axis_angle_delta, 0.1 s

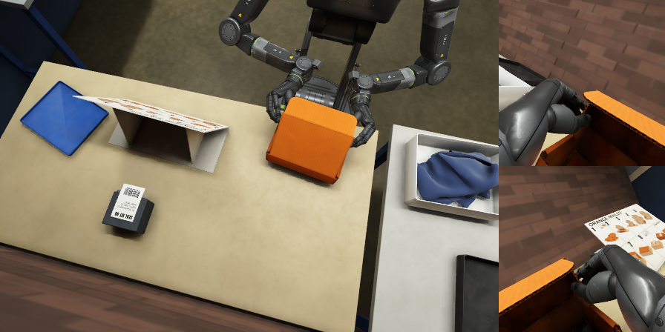R 474 -112 945, 94 28 -22, 35 -83 43, 0, tips 19 37 125, 22 57 127, 4 48 125, -12 46 121, -27 49 109. L 487 117 946, 90 -38 -21, -44 -79 -43, 1, tips 17 -42 125, 19 -63 127, 4 -54 126, -12 -49 121, -27 -50 109. Base. Camera 938 -56 1818, -30 -11 -95, -30 95 -2

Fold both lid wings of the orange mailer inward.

right position: 0.0 0.1 -0.1; rotation: -0.37 0.09 0.93 1.0; gripper: 0.0; thumb: 0.0 -0.1 0.0; index: 0.0 0.1 0.0; middle: 0.0 0.1 0.0; ring: 0.0 0.2 0.0; little: 0.0 0.2 0.0
left position: 0.0 -0.2 -0.1; rotation: 0.37 0.00 -0.93 1.2; gripper: 0.3; thumb: 0.0 0.1 0.0; index: 0.0 -0.1 0.0; middle: 0.0 -0.2 0.0; ring: 0.0 -0.3 0.0; little: 0.0 -0.3 0.0
base: 0.0 0.0 0.0
